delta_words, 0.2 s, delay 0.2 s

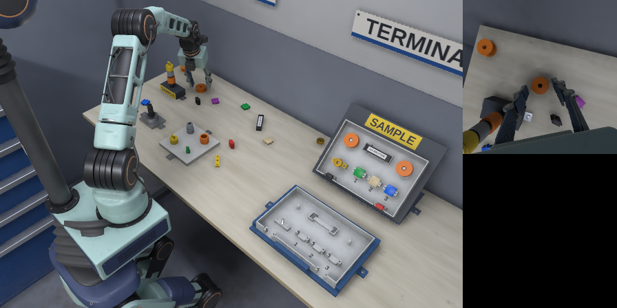R -138 866 1315, 8 95 29, 97 0 -26, 60. Base. Camera 905, -1 69 72, 100 1 0

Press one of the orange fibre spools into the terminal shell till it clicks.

R down 9 B500500500
